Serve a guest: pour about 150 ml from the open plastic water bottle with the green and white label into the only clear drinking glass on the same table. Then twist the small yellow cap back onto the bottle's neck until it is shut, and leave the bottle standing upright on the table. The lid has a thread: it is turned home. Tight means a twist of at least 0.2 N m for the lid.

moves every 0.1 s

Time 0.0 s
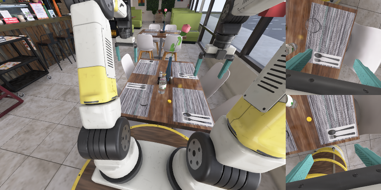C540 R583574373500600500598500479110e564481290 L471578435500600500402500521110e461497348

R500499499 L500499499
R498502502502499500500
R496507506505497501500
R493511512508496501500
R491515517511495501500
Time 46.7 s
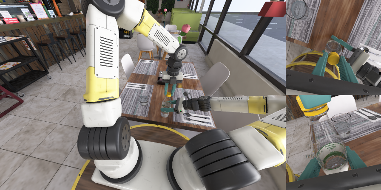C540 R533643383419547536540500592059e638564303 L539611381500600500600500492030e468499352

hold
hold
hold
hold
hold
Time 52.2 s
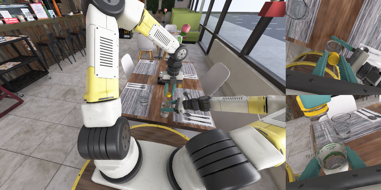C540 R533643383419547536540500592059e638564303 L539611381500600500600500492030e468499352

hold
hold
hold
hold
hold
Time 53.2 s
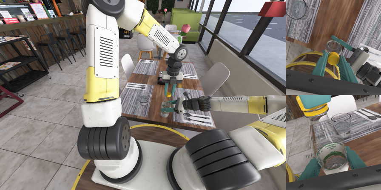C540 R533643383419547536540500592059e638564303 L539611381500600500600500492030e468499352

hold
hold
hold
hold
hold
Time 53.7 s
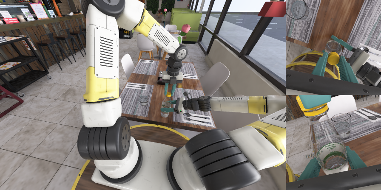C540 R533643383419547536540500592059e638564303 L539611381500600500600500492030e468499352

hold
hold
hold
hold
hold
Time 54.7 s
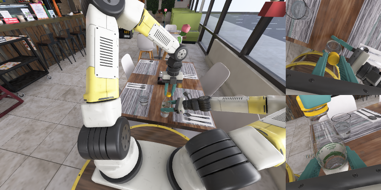C540 R533643383419547536540500592059e638564303 L539611381500600500600500492030e468499352

hold
hold
hold
hold
hold
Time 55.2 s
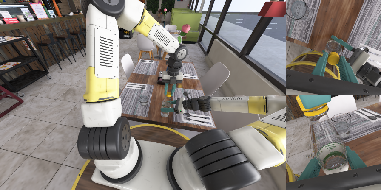C540 R533643383419547536540500592059e638564303 L539611381500600500600500492030e468499352

hold
hold
hold
hold
hold
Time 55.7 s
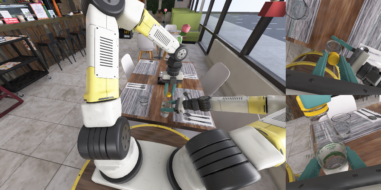C540 R533643383419547536540500592059e638564303 L539611381500600500600500492030e468499352

hold
hold
hold
hold
hold
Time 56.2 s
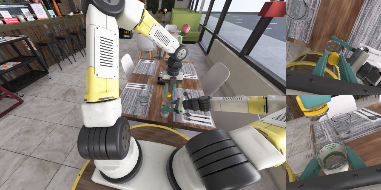C540 R533643383419547536540500592059e638564303 L539611381500600500600500492030e468499352

hold
hold
hold
hold
hold
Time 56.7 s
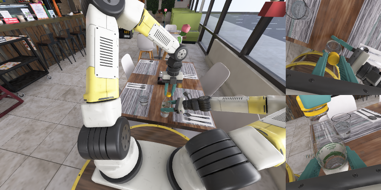C540 R533643383419547536540500592059e638564303 L539611381500600500600500492030e468499352

hold
hold
hold
hold
hold
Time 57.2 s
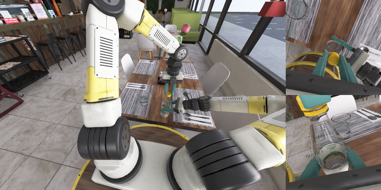C540 R533643383419547536540500592059e638564303 L539611381500600500600500492030e468499352

hold
hold
hold
hold
hold
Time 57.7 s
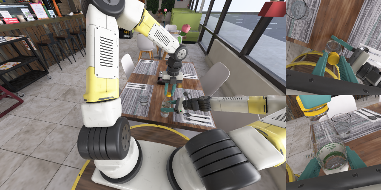C540 R533643383419547536540500592059e638564303 L539611381500600500600500492030e468499352

hold
hold
R499500499500499500540 L498501498500501500526
R499500499500499500540
R499500500500499500540
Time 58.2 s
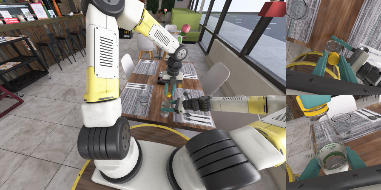C540 R533643383419547536540500592065e638564303 L539611381500600500600500492030e468499352

R499500500500499500540
R499500499500500500524 L499501499
hold
hold
R504496497 L499494500
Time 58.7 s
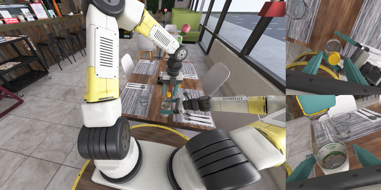C540 R533643383419547535540500592100e638564303 L539612380500600500600500491056e468499352

R511492494 L499488500
R521486490 L499478499
R530482487 L499470499
R535479484 L499465499
R535478484 L498465499
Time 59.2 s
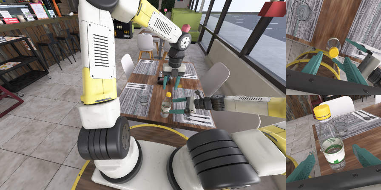C542 R548639373419547534539500592100e640561288 L539602377500600500600500493056e466500342

R527483488 L499472499
R517490492 L499483499
R507495496 L499492500
R501498498
hold
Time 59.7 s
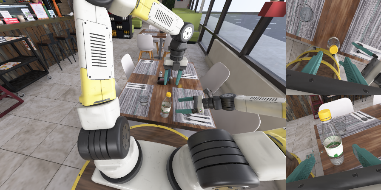C542 R555635371419547534538500592100e640556279 L539595377500600500600500492056e465498338

hold
R499499499
hold
hold
hold
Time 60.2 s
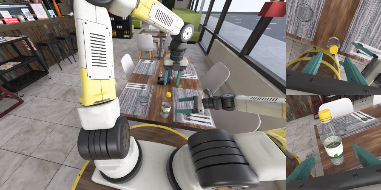C542 R555635370418547534538500592100e640556279 L539595377500600500600500493056e465498338

hold
hold
hold
hold
hold
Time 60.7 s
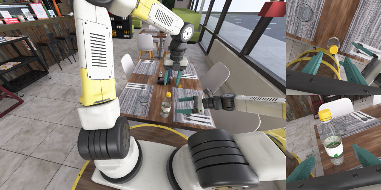C542 R555635370418547534538500592100e640556279 L539595377500600500600500493056e465498338

hold
hold
hold
hold
hold
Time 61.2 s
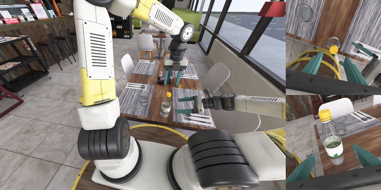C542 R555635371418547534538500592100e640556279 L539595377500600500600500493056e465498338

hold
hold
hold
hold
hold
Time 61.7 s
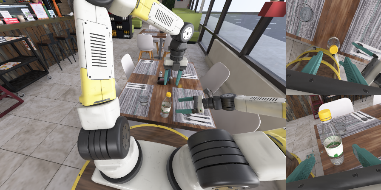C542 R555635370418547534538500592100e640556279 L539595377500600500600500493056e465498338

hold
hold
hold
hold
hold
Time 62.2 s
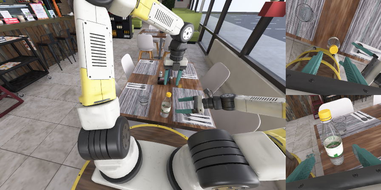C542 R555635370418547534538500592100e640556279 L539595377500600500600500493056e465498338

hold
hold
hold
hold
hold
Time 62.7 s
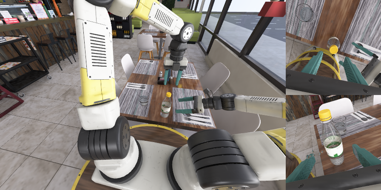C542 R555635371418547534538500592100e640556279 L539595377500600500600500493056e465498338

hold
hold
hold
hold
hold
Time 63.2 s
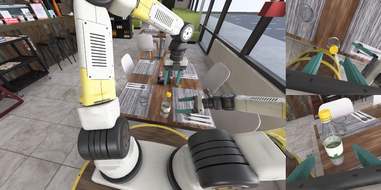C542 R555635370418547534538500592100e640556279 L539595377500600500600500493056e465498338

hold
hold
hold
hold
hold
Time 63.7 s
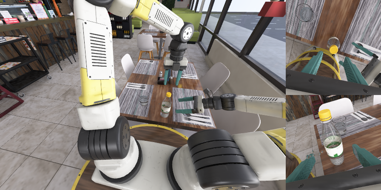C542 R555635371418547534538500592100e640556279 L539595377500600500600500493056e465498338

hold
hold
hold
hold
hold
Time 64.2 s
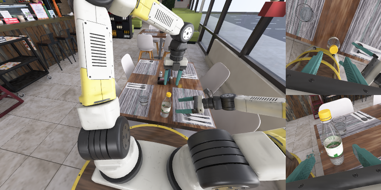C542 R555635371418547534538500592100e640556279 L539595377500600500600500493056e465498338

hold
hold
hold
hold
hold
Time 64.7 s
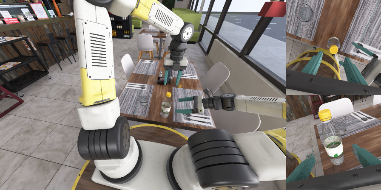C542 R555635370418547534538500592100e640556279 L539595377500600500600500493056e465498338

hold
hold
hold
hold
hold
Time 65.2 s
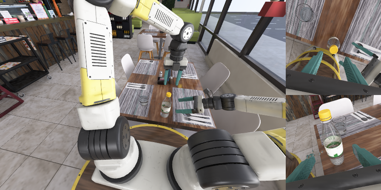C542 R555635371418547534538500592100e640556279 L539595377500600500600500493056e465498338

hold
hold
hold
hold
hold
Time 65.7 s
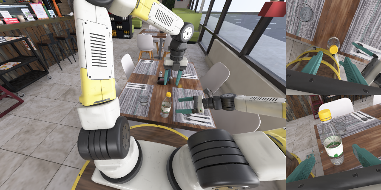C542 R555635371418547534538500592100e640556279 L539595377500600500600500493056e465498338

hold
hold
hold
hold
hold
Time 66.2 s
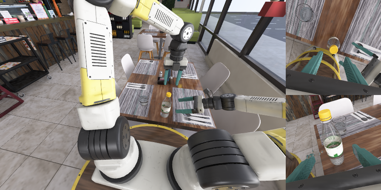C542 R555635370418547534538500592100e640556279 L539595377500600500600500493056e465498338

hold
hold
hold
hold
hold
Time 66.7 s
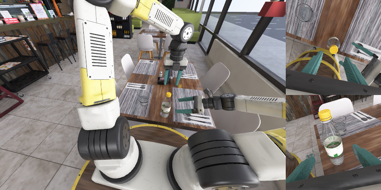C542 R555635371418547534538500592100e640556279 L539595377500600500600500493056e465498338

hold
hold
hold
hold
hold
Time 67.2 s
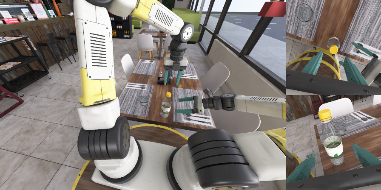C542 R555635371418547534538500592100e640556279 L539595377500600500600500493056e465498338

hold
hold
hold
hold
hold
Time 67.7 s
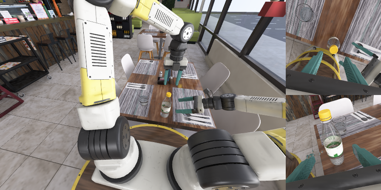C542 R555635370418547534538500592100e640556279 L539595377500600500600500493056e465498338

hold
hold
hold
hold
hold
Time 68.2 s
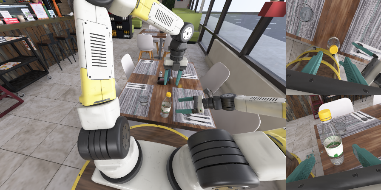C542 R555635371418547534538500592100e640556279 L539595377500600500600500493056e465498338

hold
hold
hold
hold
hold
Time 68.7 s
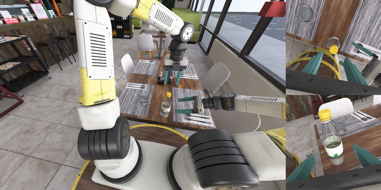C542 R555635371418547534538500592100e640556279 L539595377500600500600500493056e465498338

hold
hold
hold
hold
hold
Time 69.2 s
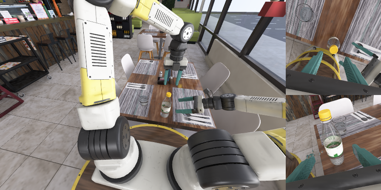C542 R555635370418547534538500592100e640556279 L539595377500600500600500493056e465498338

hold
hold
hold
hold
hold
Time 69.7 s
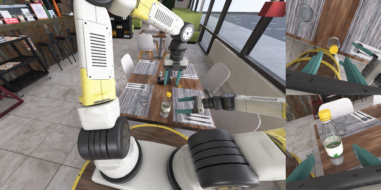C542 R555635371418547534538500592100e640556279 L539595377500600500600500493056e465498338

hold
hold
hold
hold
hold
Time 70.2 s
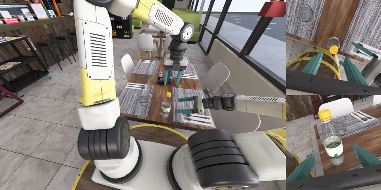C542 R555635371418547534538500592100e640556279 L539595377500600500600500493056e465498338

hold
hold
hold
hold
hold
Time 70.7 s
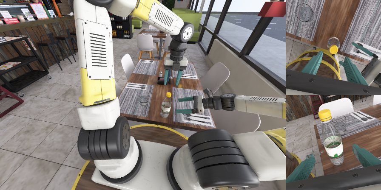C542 R555635370418547534538500592100e640556279 L539595377500600500600500493056e465498338

done
